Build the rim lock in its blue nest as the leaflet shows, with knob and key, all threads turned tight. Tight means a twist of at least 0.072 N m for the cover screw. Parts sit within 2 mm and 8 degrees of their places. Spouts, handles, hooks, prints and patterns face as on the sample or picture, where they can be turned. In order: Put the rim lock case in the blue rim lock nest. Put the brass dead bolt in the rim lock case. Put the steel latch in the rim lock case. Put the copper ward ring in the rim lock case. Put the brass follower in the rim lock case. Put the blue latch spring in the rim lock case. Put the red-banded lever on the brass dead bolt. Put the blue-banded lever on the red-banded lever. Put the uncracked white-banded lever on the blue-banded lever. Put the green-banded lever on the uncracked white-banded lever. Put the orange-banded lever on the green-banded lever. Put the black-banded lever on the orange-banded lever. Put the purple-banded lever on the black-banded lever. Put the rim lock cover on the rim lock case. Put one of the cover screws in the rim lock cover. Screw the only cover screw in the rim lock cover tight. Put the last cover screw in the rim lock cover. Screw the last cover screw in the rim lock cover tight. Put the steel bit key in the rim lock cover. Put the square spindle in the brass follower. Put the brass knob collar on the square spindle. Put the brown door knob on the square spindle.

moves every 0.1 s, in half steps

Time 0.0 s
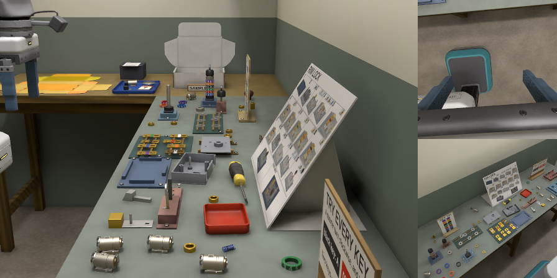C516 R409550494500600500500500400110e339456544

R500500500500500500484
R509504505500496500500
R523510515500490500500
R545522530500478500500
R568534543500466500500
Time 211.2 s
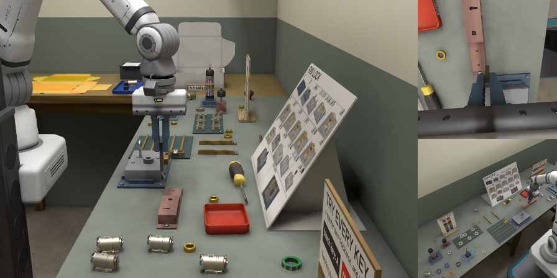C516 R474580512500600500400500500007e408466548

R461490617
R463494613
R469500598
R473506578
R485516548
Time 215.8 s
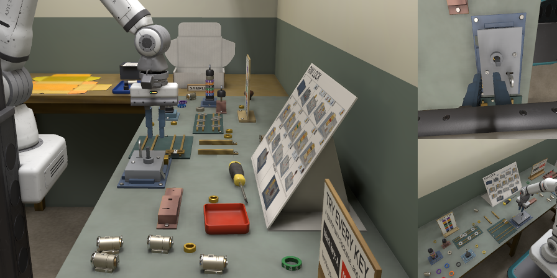C516 R471583547500600501400500498020e404462561

R587508584500494500500
R583512600500494500500
R574512610500494500500
R568514615500494500500
R563514619499494498500
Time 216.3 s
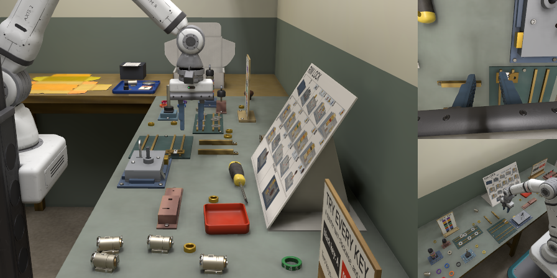C516 R490586570499600500400499493036e419469570

R561514620500494497500
R557514621502494499500
R556514622502494499500
R556514622502494499500
R553516619502494499500
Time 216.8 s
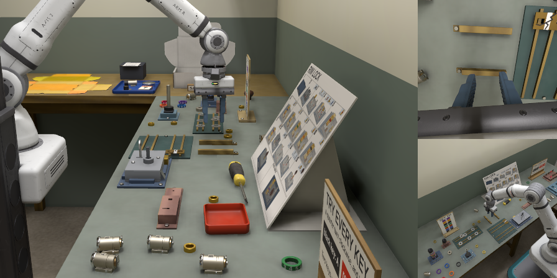C516 R507590606500600500401500487036e432479585

R547518606
R539520587500496500500
R527522558
R516520533502498499500
R507512515
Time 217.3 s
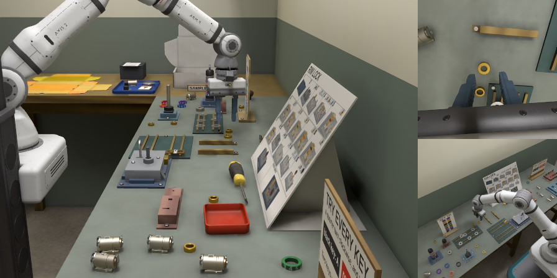C516 R515595626500600500401500484036e440490596

hold
hold
hold
R503518497
R507536497
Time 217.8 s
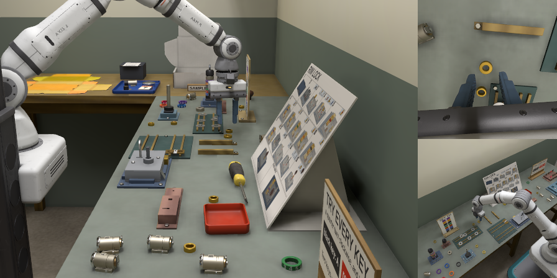C516 R516598626501600500401501484036e440491596

R506548498
R503546497
R499536498
R500522500
R500512500
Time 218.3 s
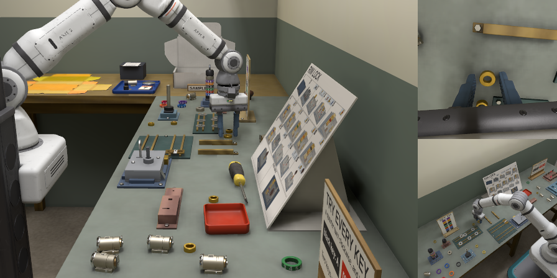C516 R517607626500600500401500484036e444496597

hold
hold
R500498500500500500464
hold
hold
hold
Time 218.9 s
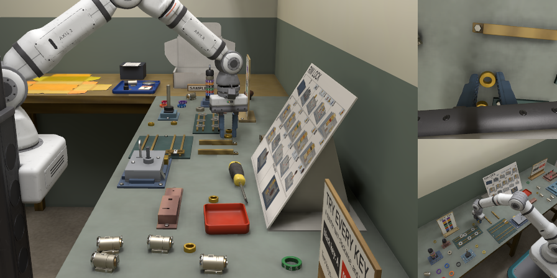C516 R517608626500600500401500484026e444497598

hold
hold
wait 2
R500482500
R496460495
R484436474500502500500
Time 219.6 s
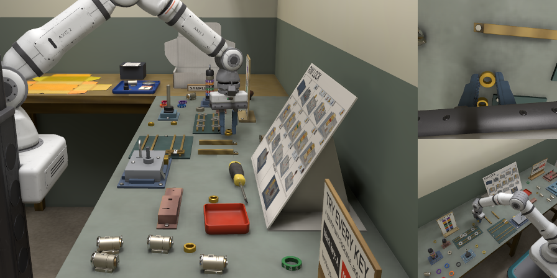C516 R516604625500600500401500484025e443494597

R468428448500504500500
R450438422500506500500
R437458404498508501500
R433474395500510503500
R430480392500510503500
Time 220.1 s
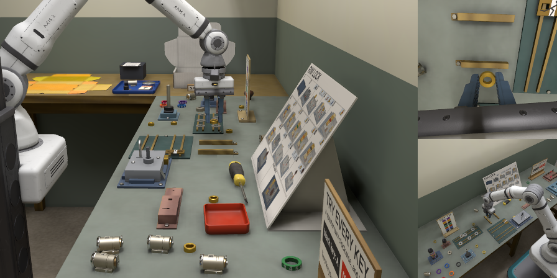C516 R505591608501600500401501489025e430478585

R430484392498508501500
R430486392498508501500
R432486391498510501500
R432484391500510500500
R432484391500510500500
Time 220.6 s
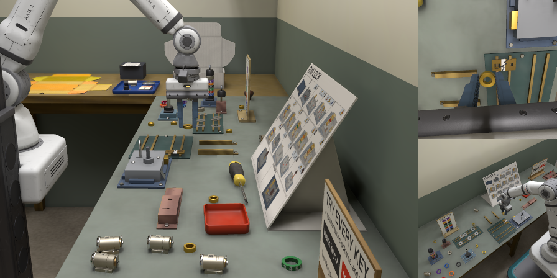C516 R485586576500600501400500499025e415467571

R431486393498510501500
R433486392498508501500
R436488395498508501500
R442496406498508501500
R452504425497506500500
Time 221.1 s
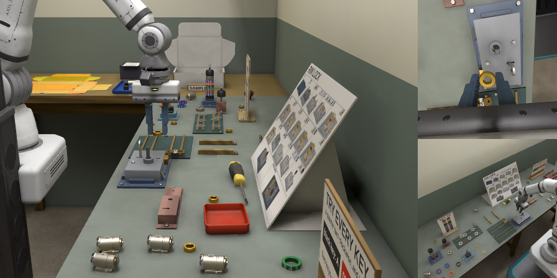C516 R468583548500600501400500507025e401461562

R471514451497504500500
R487520477498502501500
R497516493
hold
hold
